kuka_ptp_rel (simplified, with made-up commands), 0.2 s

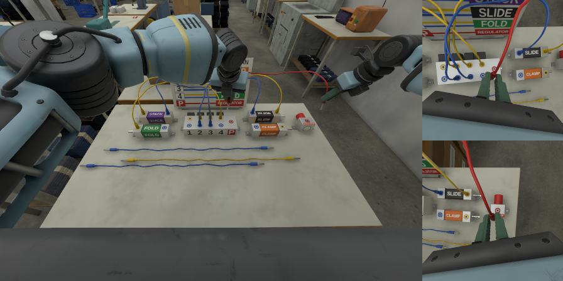R joints 124 55 -104 67 101 -65 -6, 654 -453 991, 37 12 -92, 28 -96 -2, 12. L joints 127 -4 -109 57 95 -63 47, 647 -70 997, 38 -13 -92, -27 -96 2, 12. Torso joints 429. Base. Head 0 52. Camera 177 0 1331, 61 0 -79, 0 -100 0

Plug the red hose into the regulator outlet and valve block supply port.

R: PTP_REL {A1 -6.22, A2 4.92, A3 2.31, A4 4.86, A5 -0.36, A6 13.98, A7 -3.08}
R: GRIP(0.0)
L: PTP_REL {A1 -1.22, A2 0.53, A3 -5.15, A4 6.97, A5 -13.14, A6 11.14, A7 13.07}
L: GRIP(0.4)
